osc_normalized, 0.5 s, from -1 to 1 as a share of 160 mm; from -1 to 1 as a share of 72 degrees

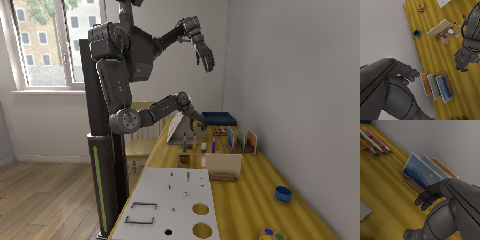R 390 54 121, -1 18 -98, 94 32 5, 40, tips 13 13 104, 20 65 105, 5 66 105, -8 34 55, -18 33 50. L 403 103 440, 6 47 -88, -56 74 36, 81, tips 13 10 103, 18 -89 104, 3 -90 105, -11 -90 102, -24 -88 86. Base. Camera 472 -848 406, -19 95 -25, 98 19 0

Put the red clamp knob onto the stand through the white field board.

[-0.204, 0.093, -0.373, -0.129, -0.034, 0.184, 0.02, 0.000, 0.000, 0.000, 0.000, 0.000, 0.000, 0.000, 0.000, 0.000, 0.000, 0.000, 0.000, 0.000, 0.000, 0.000, 0.000, 0.000, 0.000, 0.000, 0.000, 0.000, -1.00, 0.000, 0.000, 0.000, 0.000, 0.000, 0.000, 0.000, 0.000, 0.000, 0.000, 0.000, 0.000, 0.000, 0.000, 0.000, 0.000, 0.000, 0.000]
